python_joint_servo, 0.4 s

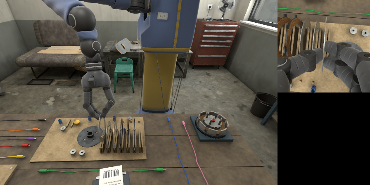R joints 110 58 -122 113 -54 -11 -132, 792 -352 168, 39 11 -92, 9 -99 -8, 0, tips 0 -10 175, 15 8 177, -15 8 177. Torso joints 733. Base. Camera 1228 -190 579, -82 -1 -57, -2 100 1
arm.servo_j([1.915, 1.008, -2.126, 1.978, -0.935, -0.193, -2.305])
arm.gripper.move(0.000)
arm.move_thumb(0.000, -0.010, 0.175)
arm.move_index(0.015, 0.008, 0.177)
arm.move_middle(-0.015, 0.008, 0.177)
torso.move(0.733)
base.move(0.000, 0.000, 0.000)

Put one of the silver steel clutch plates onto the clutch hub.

arm.servo_j([2.035, 0.923, -2.114, 2.018, -1.137, -0.195, -2.140])
arm.move_thumb(0.000, 0.014, 0.161)
arm.move_index(0.015, -0.012, 0.167)
arm.move_middle(-0.015, -0.012, 0.167)
base.move(0.000, 0.000, -0.001)
